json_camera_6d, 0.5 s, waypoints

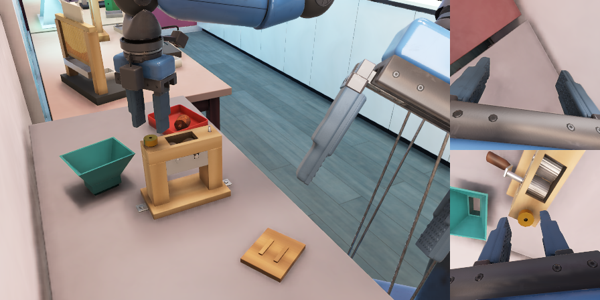R -135 -52 712, 0 86 51, 90 23 -38, 42. L 109 39 289, -49 85 16, -85 -51 9, 94. Base. Camera 504, -1 -86 -51
{"right": {"position": [-0.135, -0.052, 0.712], "rotation": [0.446, -0.458, 0.769, 0.895, 0.228, -0.383], "gripper": 0.042}, "left": {"position": [0.109, 0.039, 0.289], "rotation": [-0.160, 0.090, -0.983, -0.854, -0.512, 0.092], "gripper": 0.094}, "base": [0.000, 0.000, 0.000]}

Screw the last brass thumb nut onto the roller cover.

{"right": {"position": [-0.102, -0.086, 0.773], "rotation": [0.095, -0.509, 0.855, 0.995, 0.041, -0.086], "gripper": 0.042}, "left": {"position": [0.109, 0.039, 0.290], "rotation": [-0.159, 0.089, -0.983, -0.854, -0.512, 0.092], "gripper": 0.094}, "base": [0.000, 0.000, 0.000]}
